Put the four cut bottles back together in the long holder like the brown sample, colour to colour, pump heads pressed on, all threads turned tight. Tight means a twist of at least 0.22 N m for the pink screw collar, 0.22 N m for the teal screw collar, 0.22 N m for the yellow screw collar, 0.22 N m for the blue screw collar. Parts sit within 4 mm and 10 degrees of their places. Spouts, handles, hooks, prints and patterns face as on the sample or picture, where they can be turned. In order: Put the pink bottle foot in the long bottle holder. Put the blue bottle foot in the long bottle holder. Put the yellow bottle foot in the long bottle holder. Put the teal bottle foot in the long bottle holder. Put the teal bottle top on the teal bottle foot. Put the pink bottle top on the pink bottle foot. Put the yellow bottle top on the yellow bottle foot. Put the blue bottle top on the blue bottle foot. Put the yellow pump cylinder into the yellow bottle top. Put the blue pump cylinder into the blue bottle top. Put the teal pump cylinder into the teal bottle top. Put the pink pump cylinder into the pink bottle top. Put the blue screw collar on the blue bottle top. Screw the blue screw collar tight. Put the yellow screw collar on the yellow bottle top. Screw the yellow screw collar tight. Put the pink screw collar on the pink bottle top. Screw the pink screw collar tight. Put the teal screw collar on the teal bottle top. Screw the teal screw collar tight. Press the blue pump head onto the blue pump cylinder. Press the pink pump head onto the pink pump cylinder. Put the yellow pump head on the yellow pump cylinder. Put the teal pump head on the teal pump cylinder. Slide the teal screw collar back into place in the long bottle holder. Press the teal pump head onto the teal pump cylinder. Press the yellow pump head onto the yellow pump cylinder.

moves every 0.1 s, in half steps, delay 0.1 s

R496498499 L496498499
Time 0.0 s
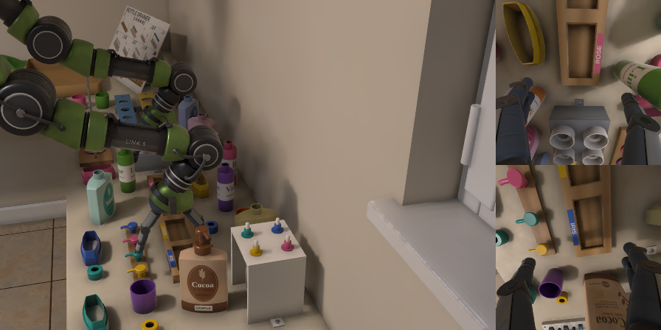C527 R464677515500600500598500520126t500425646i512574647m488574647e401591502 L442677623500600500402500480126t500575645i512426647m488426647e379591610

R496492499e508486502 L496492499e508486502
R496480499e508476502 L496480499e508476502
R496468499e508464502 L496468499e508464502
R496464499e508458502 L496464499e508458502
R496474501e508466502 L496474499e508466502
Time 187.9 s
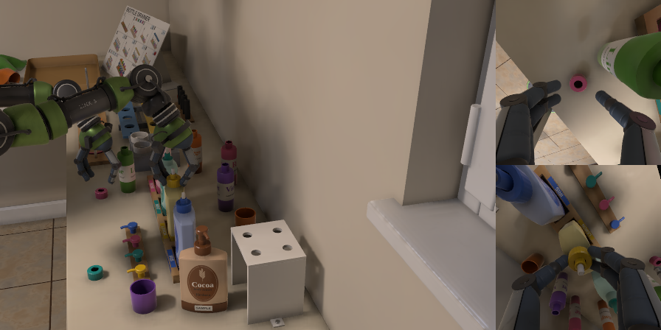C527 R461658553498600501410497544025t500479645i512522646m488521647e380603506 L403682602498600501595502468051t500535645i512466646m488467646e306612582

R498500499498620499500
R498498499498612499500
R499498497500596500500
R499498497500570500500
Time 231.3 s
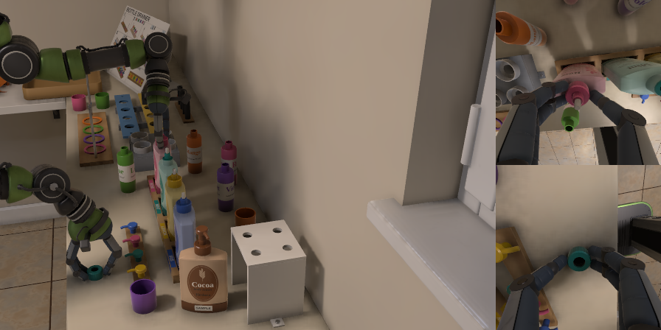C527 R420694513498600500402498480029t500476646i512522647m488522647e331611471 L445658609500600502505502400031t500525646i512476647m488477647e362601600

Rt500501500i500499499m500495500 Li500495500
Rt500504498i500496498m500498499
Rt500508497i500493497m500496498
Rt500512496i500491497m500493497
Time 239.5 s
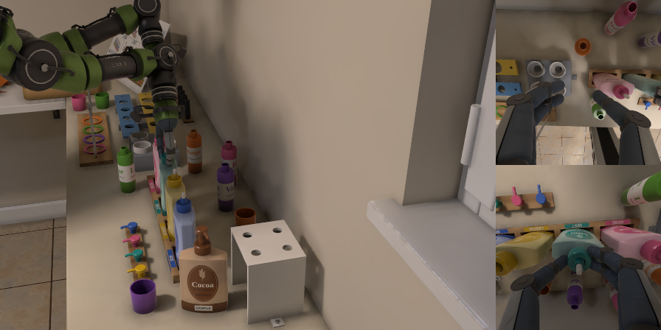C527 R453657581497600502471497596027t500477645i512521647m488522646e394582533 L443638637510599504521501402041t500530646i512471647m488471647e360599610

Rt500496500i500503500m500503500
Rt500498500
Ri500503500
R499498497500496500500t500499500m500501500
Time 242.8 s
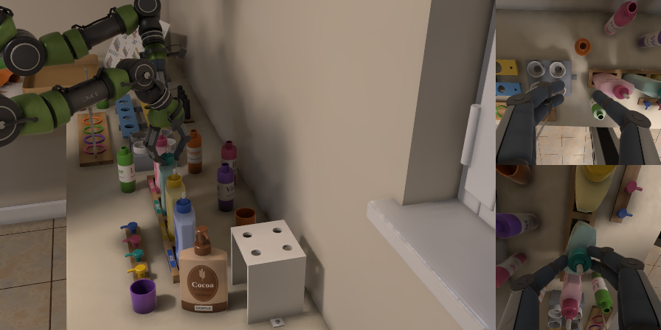C527 R453657582498600499414498449026t500478645i512520646m488521646e378602511 L444638637510599504521501402041t500530646i512471647m488471647e360599610

R497498497500546500500
R497498497500576500500
R499498497500598500500
R499498497500614500500
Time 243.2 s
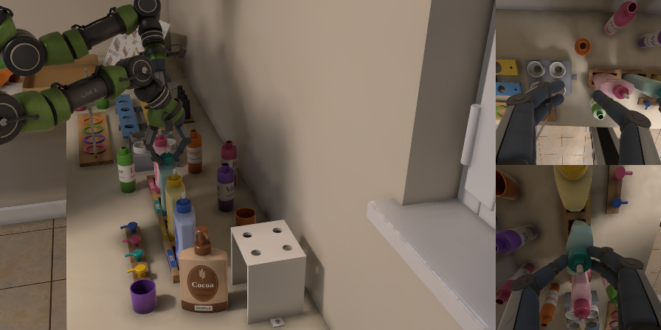C527 R453658581497600499403497476025t500478645i512520646m488521646e378601513 L443638637510599504521501402041t500530646i512471647m488471647e360599610

R499498497501618498500
R501498498499620497500
R499498497499620497500
R499498497500620500500
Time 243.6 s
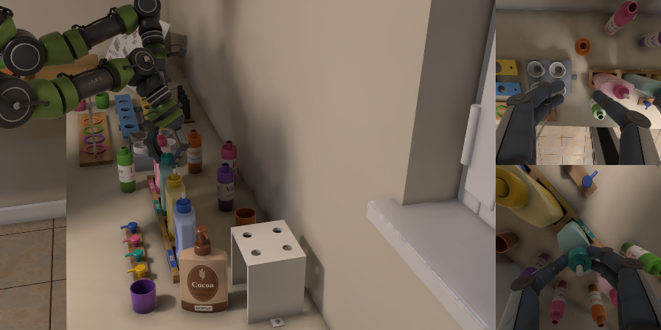C527 R453658581498600501410498544025t500478645i512520646m488521646e382597520 L444638637510599504521501402041t500530646i512471647m488471647e360599610

R499498497500618500500
R500498496500604500500
R500498496498582499500
R498498495498550499500
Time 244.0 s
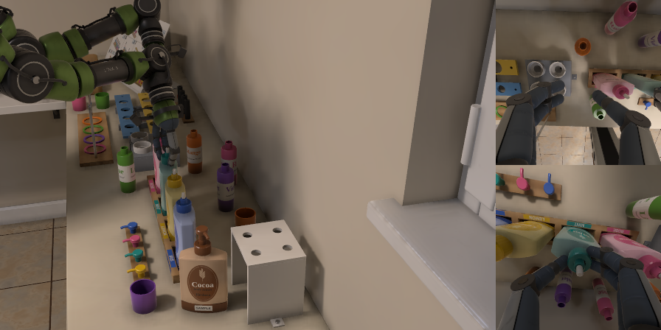C527 R453658581499600502461498592025t500478645i512520646m488521646e391585531 L444638637510599504521501402041t500530646i512471647m488471647e360599610

hold
R497498497500508500500
hold
hold
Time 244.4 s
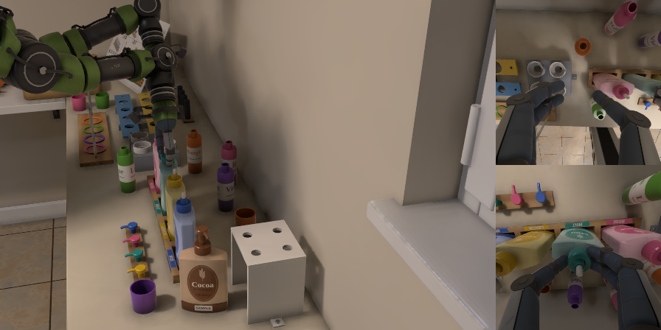C527 R453658581500600502471498596026t500478645i512520646m488521646e393583533 L443638637510599504521501402041t500530646i512471647m488471647e360599610

Rt500507498i500494498m500493498
Rt500502499i500498499m500498499
Rt500499500i500501500m500501500
Rt500498500i500502500m500502500
Rt500497500i500503500m500503500
Ri500503500m500503500
Ri500503500m500503500
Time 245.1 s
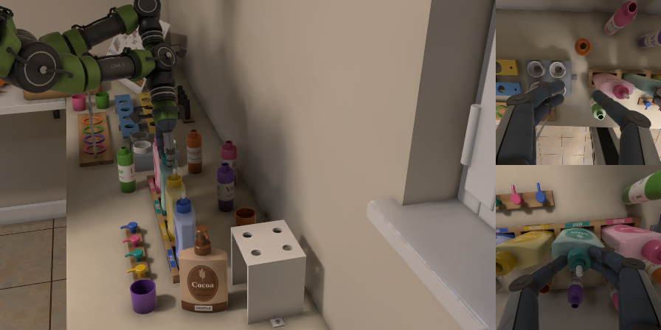C527 R453658581500600502471498596032t500475645i512523646m488524647e393583533 L444638637510599504521501402041t500530646i512471647m488471647e360599610

Ri500503500
R497498497500496500500
R497498497500478500500t500499500
R499498497500454500500
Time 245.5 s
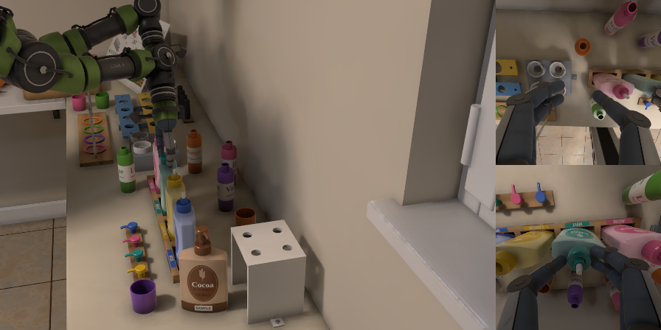C527 R453658581500600502470498595035t500474645i512526646m488526647e393583533 L444638637510599504521501402041t500530646i512471647m488471647e360599610

R499498497502424501500t500499501
R499498497502400501500
R498498495500386500500
R500498496501382498500
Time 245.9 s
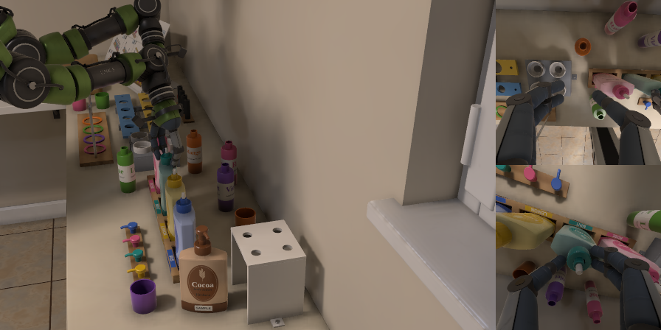C527 R453658582498600502425497566037t500473646i512526646m488526647e386592526 L443638637510599504521501402041t500530646i512471647m488471647e360599610

R500498496501380498500
R499498497501380498500
R499498497501380498500
R499498497501384498500
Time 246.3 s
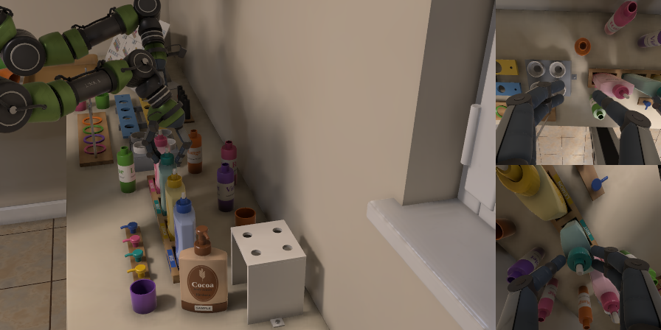C527 R453658582497600500401497510037t500473646i512526646m488526647e381598519 L443638637510599504521501402041t500530646i512471647m488471647e360599610

R499498497501398498500
R501496498501420498500
R501498498501450498500
hold
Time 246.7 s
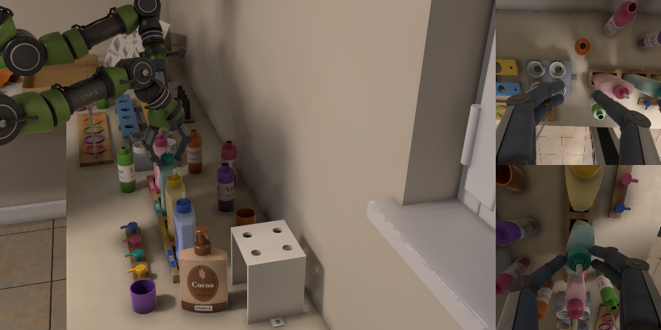C527 R453657582499600499412498452037t500473646i512526646m488526647e378602511 L444638637510599504521501402041t500530646i512471647m488471647e360599610

hold
R497498497
hold
Rt500505500i500496500m500496500
Rt500506500i500495500m500495500
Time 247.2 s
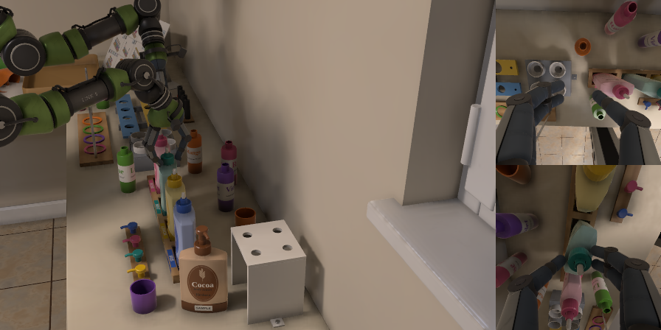C527 R453658582499600499414498449037t500473646i512526646m488526647e378602511 L444638637510599504521501402041t500530646i512471647m488471647e360599610

Rt500506500m500495500
Rt500506500i500495500m500495500
Rt500501500i500495500m500500499
Rt500504498i500498499m500497499
Rt500508496i500496498m500494498
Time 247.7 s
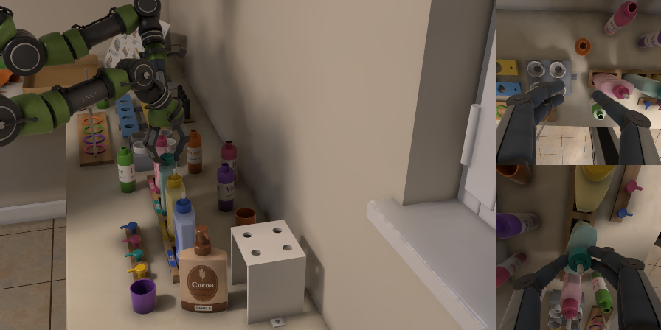C527 R453657582499600499414498449027t500478646i512521647m488523647e378602511 L444638637510599504521501402041t500530646i512471647m488471647e360599610

Rt500511496i500494498m500492498
Rt500508497i500494498m500493498
Rt500507498
R499498497500502500500
R499498497500520500500t500508498
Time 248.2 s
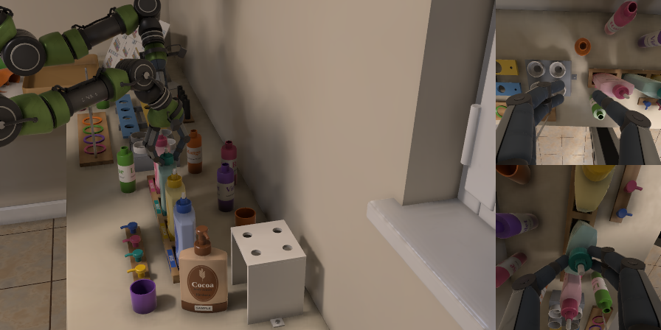C527 R453658582499600499414498449026t500479645i512522646m488523646e378602511 L444638637510599504521501402041t500530646i512471647m488471647e360599610

R498498495500546500500
R497498497500576500500m500492498
R497498497500600500500i500494498
R499498497500614500500t500509497i500493498
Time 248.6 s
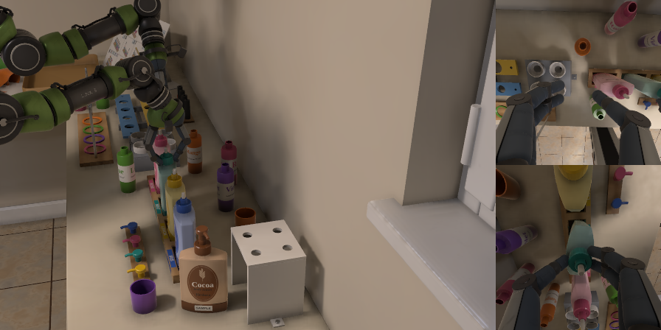C527 R453658581497600499401497484026t500479645i512521646m488522646e379601514 L444638637510599504521501402041t500530646i512471647m488471647e360599610

R499498497501620498500
R501498498501620498500t500510497m500491498
R499498497500620500500i500492498
R499498497500620500500
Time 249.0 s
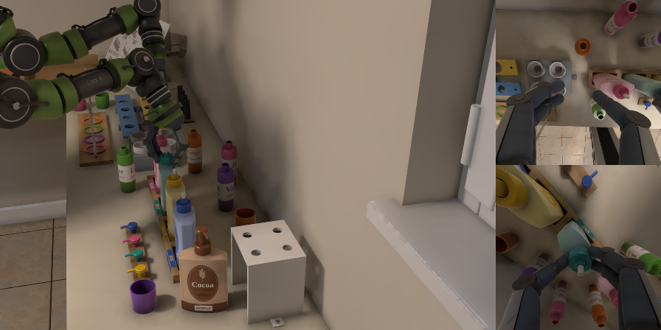C527 R453658581498600501410498544026t500479645i512521646m488522646e382597520 L444638637510599504521501402041t500530646i512471647m488471647e360599610

R499498497498618499500
R500498496498602499500
R500498496498582499500
R498498495500550500500
